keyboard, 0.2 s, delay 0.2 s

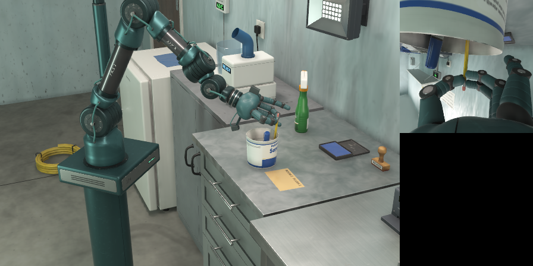R 241 747 1691, 85 39 -35, 33 13 93, 0, tips 0 -13 129, 35 78 145, 12 6 131, -12 5 130, -35 78 145. Camera 900, -1 42 91, 100 3 0

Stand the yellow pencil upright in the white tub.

> z2 thumb 0 -5 2 middle 0 3 0 ring 0 4 2
